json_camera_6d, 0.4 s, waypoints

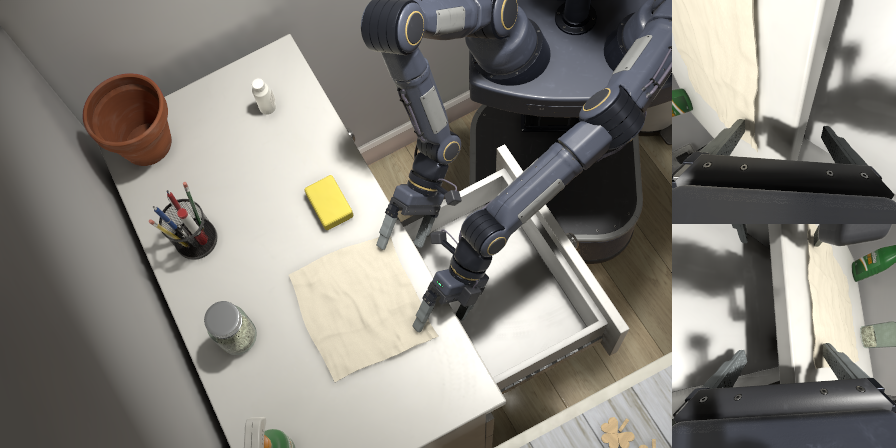R 137 37 1900, -31 89 33, -70 2 -71, 110. L 210 190 1816, -30 78 55, 79 -13 61, 110. Camera 2643, -14 -39 -91
{"right": {"position": [0.137, 0.037, 1.900], "rotation": [0.641, 0.457, -0.616, -0.700, 0.021, -0.714], "gripper": 0.110}, "left": {"position": [0.210, 0.190, 1.816], "rotation": [-0.540, -0.619, 0.570, 0.785, -0.126, 0.606], "gripper": 0.110}}

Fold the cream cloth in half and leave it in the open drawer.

{"right": {"position": [0.193, 0.009, 1.904], "rotation": [0.639, 0.461, -0.616, -0.700, 0.017, -0.714], "gripper": 0.110}, "left": {"position": [0.279, 0.153, 1.819], "rotation": [-0.538, -0.624, 0.567, 0.784, -0.122, 0.609], "gripper": 0.110}}
